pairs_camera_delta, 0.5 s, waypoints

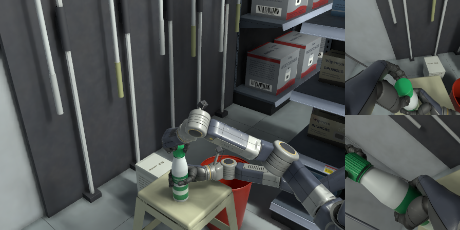R 8 246 1314, -60 36 -71, -80 -28 54, 21, tips 14 22 122, 20 63 124, 3 54 123, -13 59 120, -28 74 109. L 24 118 1267, 21 61 77, 90 19 -40, 35, tips 12 -22 124, 25 -71 126, 5 -73 126, -10 -41 57, -21 -41 52. Camera 1415, -2 -88 -48

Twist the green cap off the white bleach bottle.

R: position x=-3 y=-3 z=+2 rotation rx=-0.1 ry=+6.7 rz=+4.0 grip=-15 thumb thumb_x=+2 thumb_y=+30 thumb_z=-9 index index_x=+0 index_y=-19 index_z=-7 middle middle_x=+1 middle_y=-9 middle_z=-4 ring ring_x=+1 ring_y=-4 ring_z=-1 little little_x=+0 little_y=-2 little_z=+0 | L: position x=+1 y=-1 z=+1 rotation rx=-0.6 ry=-31.7 rz=-17.3 grip=-15 thumb thumb_x=+12 thumb_y=-40 thumb_z=-17 index index_x=-3 index_y=+22 index_z=-7 middle middle_x=+0 middle_y=+22 middle_z=-9 ring ring_x=-1 ring_y=-1 ring_z=+0 little little_x=+0 little_y=-1 little_z=-1
